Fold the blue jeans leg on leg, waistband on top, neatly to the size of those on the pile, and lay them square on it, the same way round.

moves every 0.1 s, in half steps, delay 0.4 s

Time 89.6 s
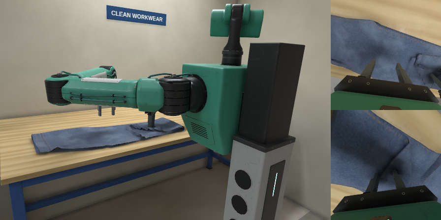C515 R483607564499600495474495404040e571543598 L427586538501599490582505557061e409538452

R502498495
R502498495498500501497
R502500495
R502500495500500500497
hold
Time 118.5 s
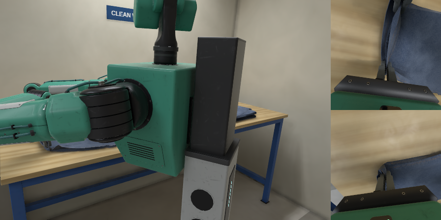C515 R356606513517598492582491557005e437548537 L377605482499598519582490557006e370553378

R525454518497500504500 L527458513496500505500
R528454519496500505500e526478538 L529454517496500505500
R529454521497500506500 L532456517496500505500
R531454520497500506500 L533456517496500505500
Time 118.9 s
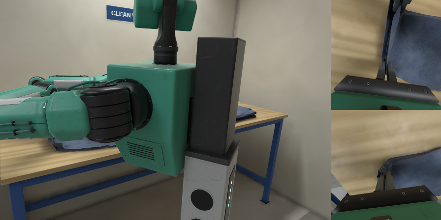C515 R359598516514599491582494557005e441545543 L380598484496598517582494557006e369549381

R532458519497500504500 L533460517496500505500
R532462522497500504500 L532462517497500504500
R529466521497500504500 L531468516497500504500
R527470518497502504500 L528472515
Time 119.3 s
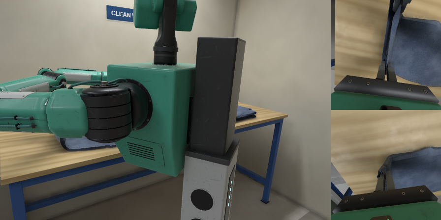C515 R365589520510599488582499557005e448541552 L386588488492599514582498557006e369543388

R523474515 L525478514496500502500
R521480514499500503500 L521482510
R517484511499500503500 L517486507498500501500
R513488507499500503500 L513490504499500503500
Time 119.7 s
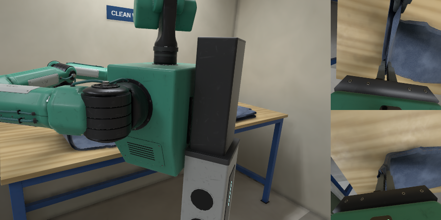C515 R372581524507599485582503557005e455539559 L393580492489599512582502557006e371537396

R510490506 L513492503
R509492504 L510494502498500501500
hold
hold
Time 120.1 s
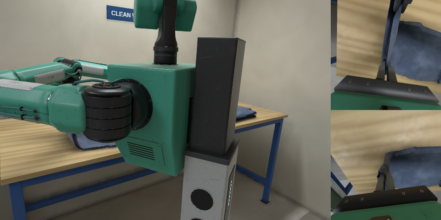C515 R376577527505599484582505557005e460538564 L396577495488599511582504557006e372534401

hold
hold
hold
R502492499 L504494498
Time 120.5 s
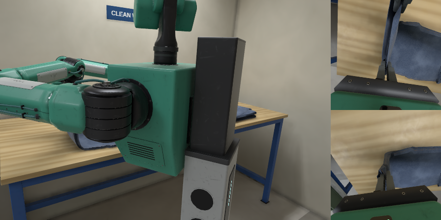C515 R377576528505599484582505557005e461537565 L398575496487599510582505557006e373533403

R503484501499500503500 L506488499
R506470503e508484507 L508474503498500501500
R510460506499500503500e510476506 L511464503497500504500
R512454505500500504500 L511460503497500504500
R511456503 L511462503
R505464502499500503500 L508470503498500501500
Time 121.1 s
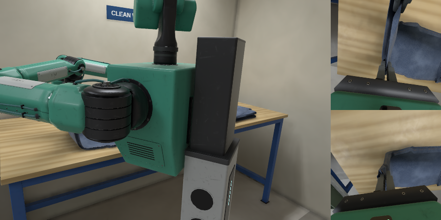C515 R378574528504599483582506557005e462537565 L398574496487599510582505557006e373532404

R504480500 L505482502
R503492501 L502492499
R502496499
hold
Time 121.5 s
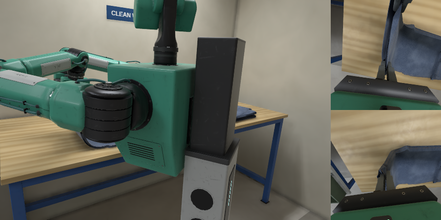C515 R380565530502599483582508557005e464532567 L400565498485599509582508557006e374527407

hold
hold
L503500496
B499499500
B496493500
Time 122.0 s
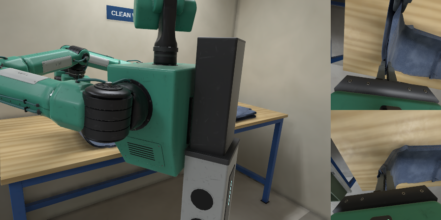C515 R380563530502598483582509557005e465531567 L401563498485599508582508557006e375525408

B491484500
B485473502
B479463504
B475455504
B470447503
